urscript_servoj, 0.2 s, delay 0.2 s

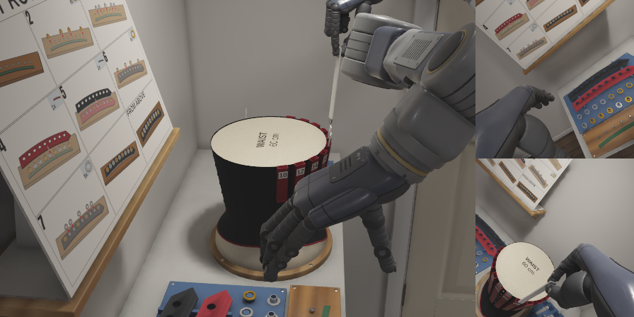R joints 79 100 -55 127 91 -70 41, 410 -196 414, 20 10 -97, 94 27 22, 0, tips 15 39 124, 17 51 125, 7 45 63, -10 42 56, -22 42 51. L joints -14 101 72 106 -68 -104 -86, 430 392 363, 0 0 -100, -100 0 0, 96, tips 15 12 123, 21 -106 124, 4 -106 125, -13 -107 122, -28 -104 102. Torso joints 621. Base. Camera 445 861 728, 14 -87 -46, -99 -14 -5
servoj([1.3857, 1.7478, -0.9553, 2.2094, 1.5809, -1.2264, 0.7079]) # right
rq_move(255) # right
set_thumb([0.015, 0.039, 0.124]) # right
set_index([0.017, 0.051, 0.125]) # right
set_middle([0.007, 0.045, 0.063]) # right
set_ring([-0.010, 0.042, 0.056]) # right
set_little([-0.022, 0.042, 0.051]) # right
servoj([-0.2491, 1.7638, 1.2560, 1.8540, -1.1849, -1.8205, -1.5023]) # left
rq_move(0) # left
set_thumb([0.015, 0.012, 0.123]) # left
set_index([0.021, -0.106, 0.124]) # left
set_middle([0.004, -0.106, 0.125]) # left
set_ring([-0.013, -0.107, 0.122]) # left
set_little([-0.028, -0.104, 0.102]) # left
set_torso([0.621])
set_base([0.000, 0.000, 0.0000])

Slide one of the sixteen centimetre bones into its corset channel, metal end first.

servoj([1.3927, 1.7211, -1.0184, 2.2748, 1.4463, -1.1827, 0.8104]) # right
set_thumb([0.018, 0.049, 0.121]) # right
set_index([0.019, 0.040, 0.121]) # right
set_ring([-0.011, 0.043, 0.055]) # right
set_little([-0.021, 0.041, 0.052]) # right
